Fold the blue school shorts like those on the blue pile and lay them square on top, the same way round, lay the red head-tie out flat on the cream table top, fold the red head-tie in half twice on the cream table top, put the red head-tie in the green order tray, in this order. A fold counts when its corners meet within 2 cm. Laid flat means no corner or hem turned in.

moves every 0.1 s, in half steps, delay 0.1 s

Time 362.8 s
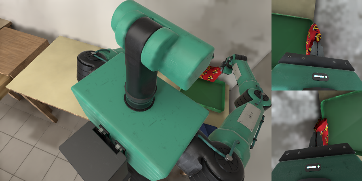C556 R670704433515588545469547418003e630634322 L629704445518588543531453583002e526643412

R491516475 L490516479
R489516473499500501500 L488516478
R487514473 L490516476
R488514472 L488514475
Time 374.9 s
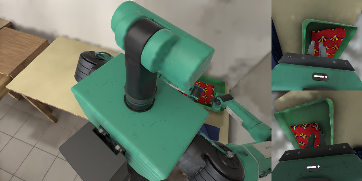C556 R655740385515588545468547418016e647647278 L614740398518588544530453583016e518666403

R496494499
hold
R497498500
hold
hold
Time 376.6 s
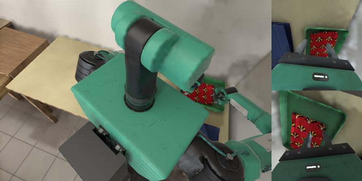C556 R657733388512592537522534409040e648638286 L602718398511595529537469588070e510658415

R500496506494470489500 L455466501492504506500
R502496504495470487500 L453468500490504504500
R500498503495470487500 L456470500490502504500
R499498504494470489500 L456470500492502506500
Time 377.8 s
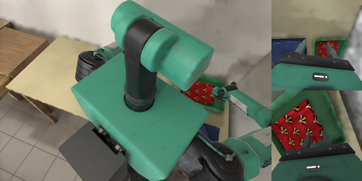C556 R658734392513592536582511444040e647635292 L575700397505599513547486587070e488652429

R501500501497474489500 L460482495494504503500
R500500500497476492500 L464484494
R500500500498482493500 L473490496496502502500
R500498500500488494500 L480494498
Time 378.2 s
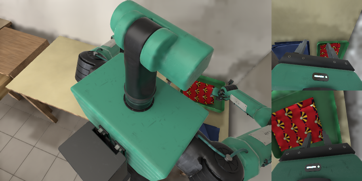C556 R659734392512592536592503460040e647635293 L567696396504599509549490587070e481651431

L489494497
L496496499
hold
hold
hold
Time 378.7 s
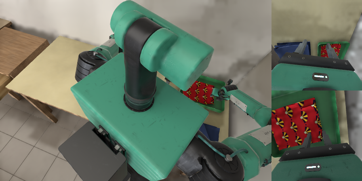C556 R659734392513592537593502463040e647634293 L565696396504600508549491587070e479650431

hold
L499500499
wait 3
R500502500496502502468 L499498499
R503508500494504503500
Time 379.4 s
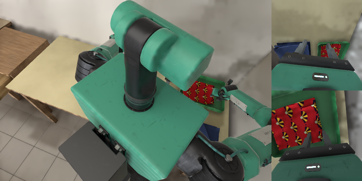C556 R659734392513592537593502463040e647634293 L565696396504600508549491587070e479651431

R506514500493506504500
R510518498489508506500
R510518498487510507500
R507516498487510507500
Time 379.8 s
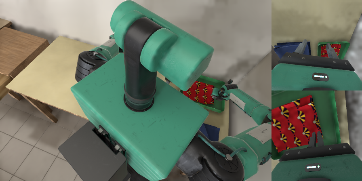C556 R661738392511595530591503459006e645637297 L565696396504600508549491587070e479651431

R504516496489510506500
R500518497489508506500
R498520496489508506500
R497520494489508506500
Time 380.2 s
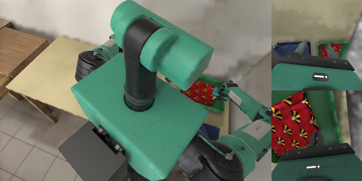C556 R662742392507597521588504452006e641641302 L565696396504600508549491587070e479651431

R497518492490508504500
R494516489490506504500
R493510485489504503500
R491506480489502503500
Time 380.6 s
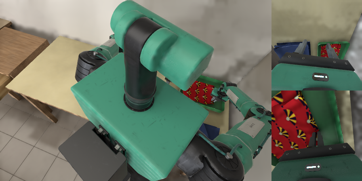C556 R662746391504599514585504448006e637644307 L565696397504600508549491587070e479651431

R491502478489502503500
R491500475490500504500
R491498478492500503500
R494498480493500502500
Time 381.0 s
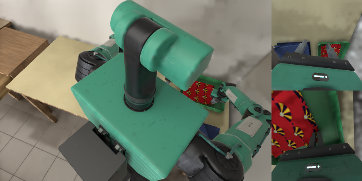C556 R660748387501600505584502446006e636645307 L565696396504600508549491587070e479651431

R494496486493500502500
R496496490
R497498494
R498498496
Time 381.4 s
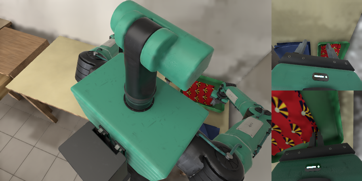C556 R659748384500600500584500446006e637644307 L565696396504600508549491587070e479651431

hold
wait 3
R497498497
R497502497
R499504499
